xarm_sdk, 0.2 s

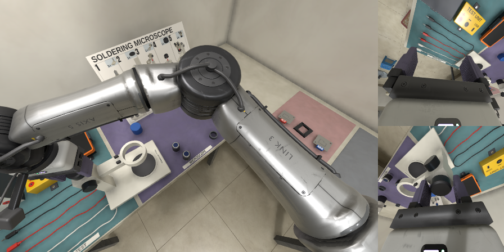R 428 187 209, 0 0 -100, 25 97 0, 50. L 460 459 254, 0 0 -100, 56 -83 0, 94. Base. Camera 222 -28 576, 48 -22 -85, -42 -91 0
right.set_servo_cartesian([428.0, 186.7, 209.5, -179.8, 0.2, 165.7])
right.set_gripper_position(450)
left.set_servo_cartesian([459.9, 459.5, 253.8, -179.9, 0.0, 34.2])
left.set_gripper_position(850)
base.move(0.0, 0.0, 0.0)

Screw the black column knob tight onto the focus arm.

right.set_servo_cartesian([427.3, 186.3, 209.5, -179.9, 0.3, 164.7])
right.set_gripper_position(358)
left.set_servo_cartesian([459.8, 459.1, 254.0, -180.0, 0.2, 34.1])
base.move(-0.1, 0.0, 0.0)
